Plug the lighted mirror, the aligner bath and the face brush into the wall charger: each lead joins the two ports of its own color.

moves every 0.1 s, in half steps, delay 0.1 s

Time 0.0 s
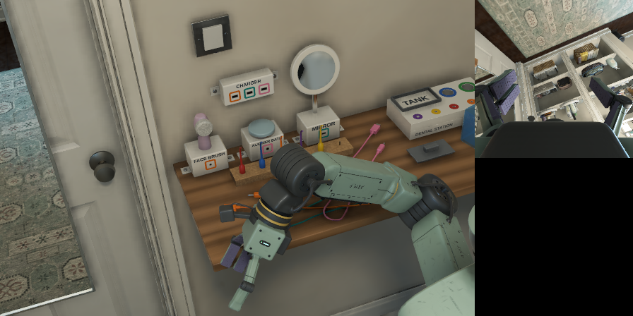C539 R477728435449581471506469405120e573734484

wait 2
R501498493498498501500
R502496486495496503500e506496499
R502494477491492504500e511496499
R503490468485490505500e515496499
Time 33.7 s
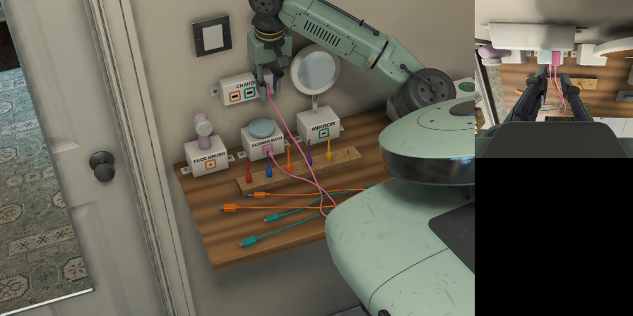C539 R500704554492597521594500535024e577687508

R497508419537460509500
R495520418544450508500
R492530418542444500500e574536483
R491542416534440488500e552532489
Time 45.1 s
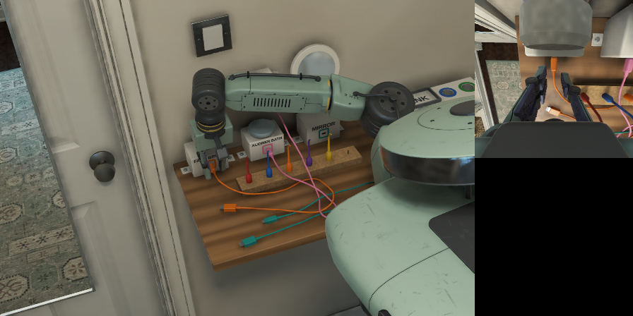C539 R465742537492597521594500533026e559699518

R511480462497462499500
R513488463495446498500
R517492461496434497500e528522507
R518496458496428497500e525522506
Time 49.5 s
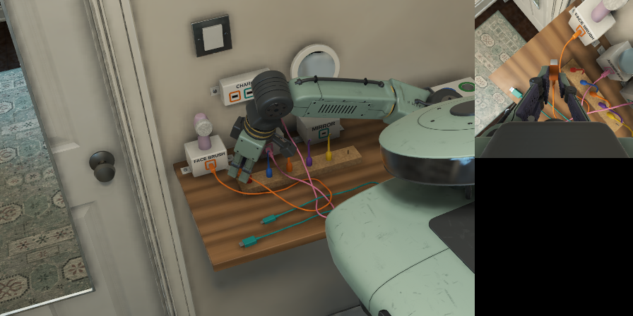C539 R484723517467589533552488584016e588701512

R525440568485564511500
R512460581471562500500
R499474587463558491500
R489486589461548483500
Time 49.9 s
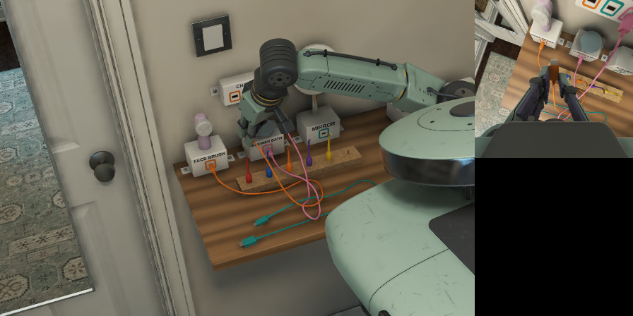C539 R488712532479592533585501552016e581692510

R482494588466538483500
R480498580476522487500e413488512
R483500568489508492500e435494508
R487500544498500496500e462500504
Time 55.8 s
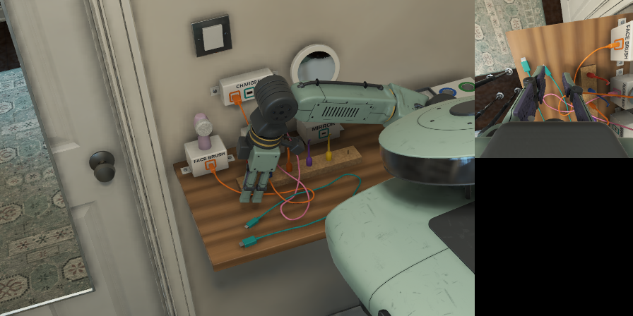C539 R486733502476597508483488598031e582708517

R502538448488474488500e476520514
R503532463493486494500e490514507
R503522479497494499500e497512504
R502512490500498500500e501506502
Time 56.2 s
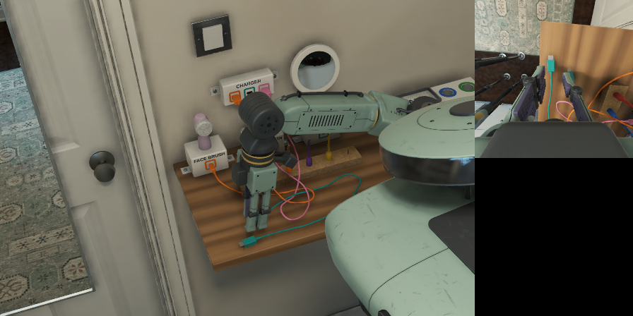C539 R486741491486599494462500592031e576712520

R501506497
hold
hold
R500500500
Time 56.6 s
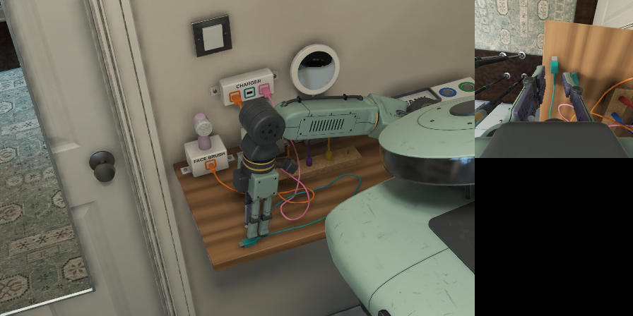C539 R487743490486599494461500592031e576713520

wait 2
R496516502500498500500
R494534501
R496544500500498500500
R498540501
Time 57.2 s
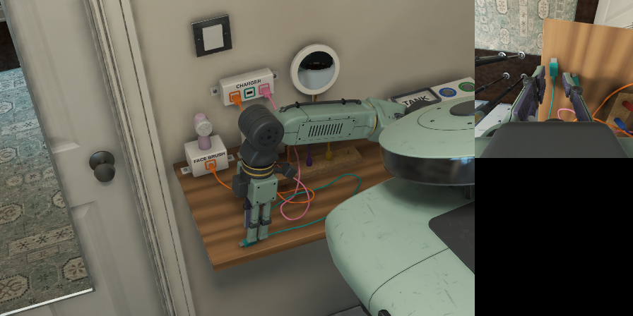C539 R486749490486599494460500592031e576716521

R500530500
R500516500
hold
R501504502500500500469
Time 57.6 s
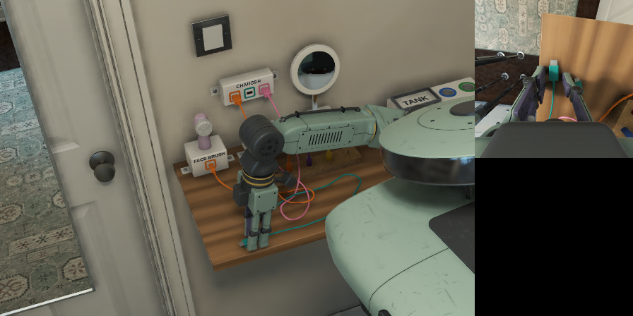C539 R486752490486599494460500591031e576718521

hold
hold
hold
hold
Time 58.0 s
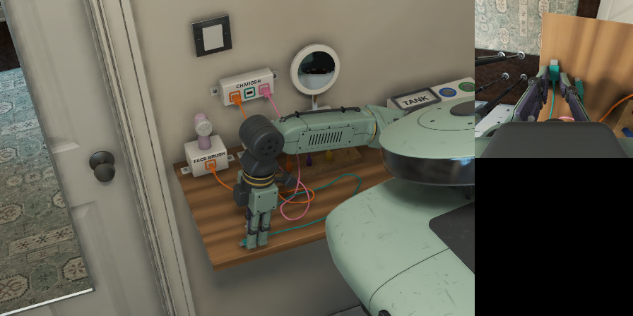C539 R486752490487599493460501591017e576718521

hold
hold
hold
hold
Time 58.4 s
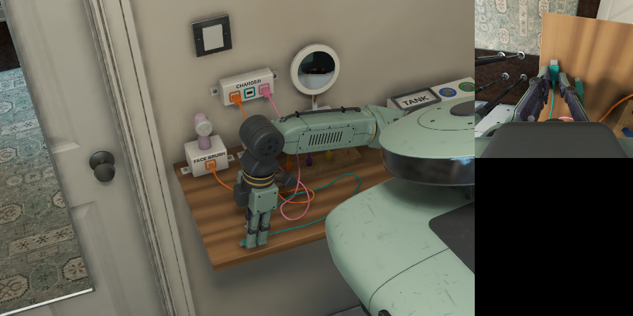C539 R486752490487599493460501591016e576718521

hold
R502484504
R505462506504502503500e507476492
R513438514508512507500e524464484
R520422524514524516500e544458475
R524416533520542524500
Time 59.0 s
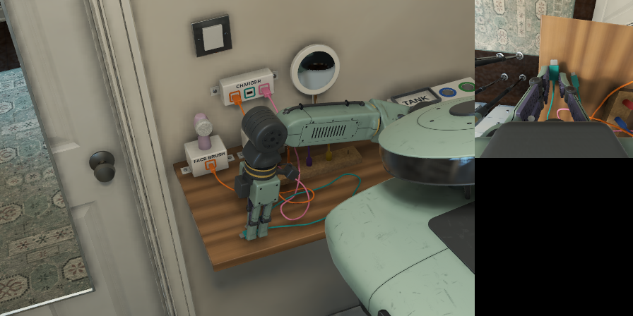C539 R487745491484599497463497593016e578714520

R526420541523556531500
R527430547523564535500
R525438552519566535500
R525442559511568532500e554468455
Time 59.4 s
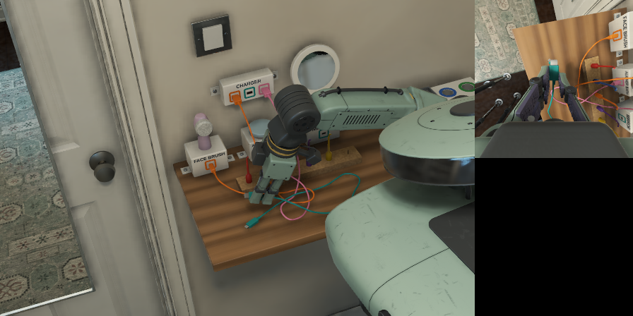C539 R493728500467592521502478598016e593706512

R522444565500570529500e539464460
R518452571488570521500e516458468
R513460575478570515500
R510468577469570506500e466460498
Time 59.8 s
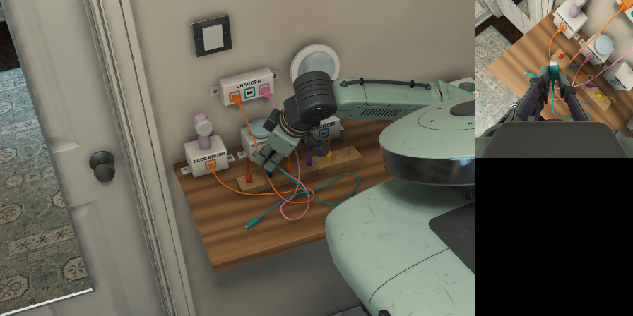C539 R498716515467585540559486579016e600696503

R504476580462566498500e440474522
R495486584458562491500e422474528
R489492589461556487500
R484496589470540488500
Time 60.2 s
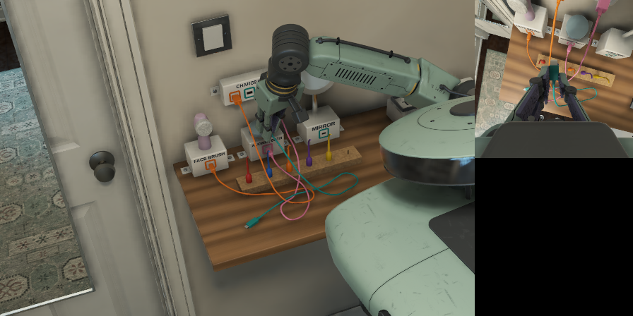C539 R498711531483594528587501549016e590692506

R480498593479522488500
R477502588490508494500e428498521
R479504576e447502514
R484504552502498499500e467504509
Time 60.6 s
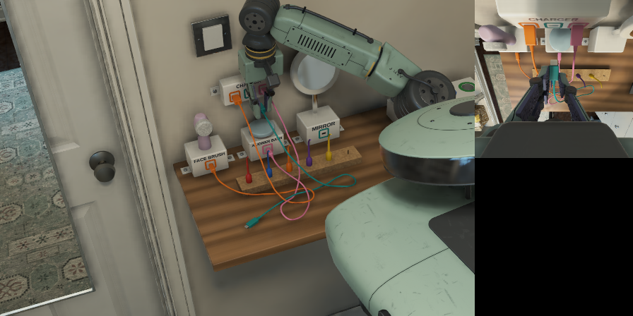C539 R494710550495599513595500530016e572689511

R489502527
R493502514
hold
hold
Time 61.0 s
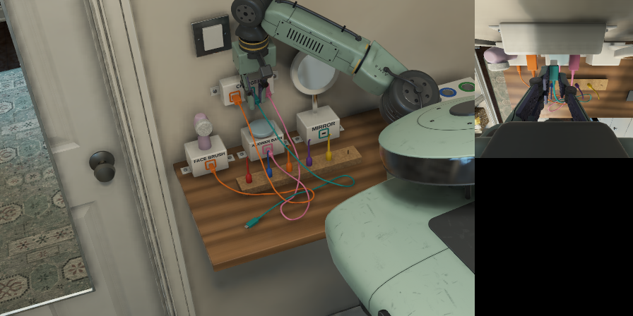C539 R492711558496599514595500530016e567690512

hold
R498500501
hold
hold
hold
